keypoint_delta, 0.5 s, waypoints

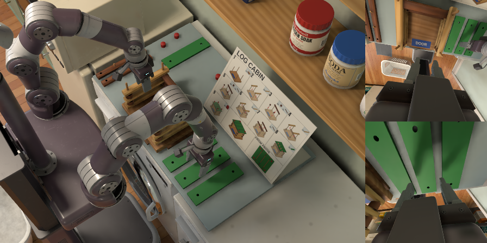R 3 1624 777, -14 99 -9, 57 0 -82, 68. L -172 1386 972, 6 100 -1, 57 -4 -82, 32. Base. Camera 1694, -2 86 51, 100 3 0

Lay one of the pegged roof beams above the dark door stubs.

R500500500500500500500500500 L459521628493503504488498511 B500500500
